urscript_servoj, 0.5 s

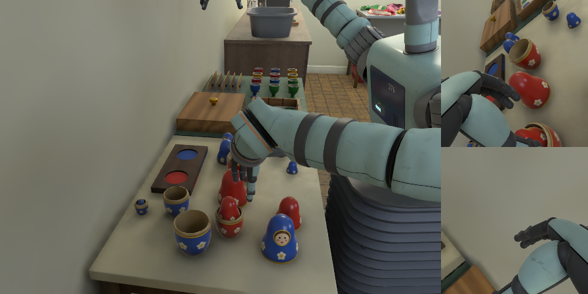R joints 137 78 -79 94 -119 110 -168, 533 -224 404, 0 0 -100, 100 0 0, 81, tips 13 -10 103, 18 89 104, 3 90 105. L joints 92 88 -76 112 138 -60 -24, 492 219 117, 1 0 -100, -26 97 0, 54, tips 13 -6 105, 20 -73 105, 5 -72 106. Torso joints 152. Base. Camera 531 755 508, 1 -87 -49, -100 -1 -1
servoj([2.3919, 1.3536, -1.3753, 1.6422, -2.0801, 1.9227, -2.9339]) # right
rq_move(0) # right
set_thumb([0.013, -0.010, 0.103]) # right
set_index([0.018, 0.089, 0.104]) # right
set_middle([0.003, 0.090, 0.105]) # right
servoj([1.5982, 1.5400, -1.3185, 1.9591, 2.4073, -1.0450, -0.4188]) # left
rq_move(84) # left
set_thumb([0.013, -0.006, 0.105]) # left
set_index([0.020, -0.073, 0.105]) # left
set_middle([0.005, -0.072, 0.106]) # left
set_torso([0.152])
set_base([0.000, 0.000, 0.0000])

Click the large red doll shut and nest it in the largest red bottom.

servoj([2.3907, 1.3519, -1.3757, 1.6395, -2.0801, 1.9214, -2.9343]) # right
servoj([1.5344, 1.7053, -1.3151, 2.3245, 2.2114, -0.8690, -0.2697]) # left
rq_move(81) # left
set_middle([0.005, -0.073, 0.106]) # left
set_base([0.000, 0.000, -0.0001])
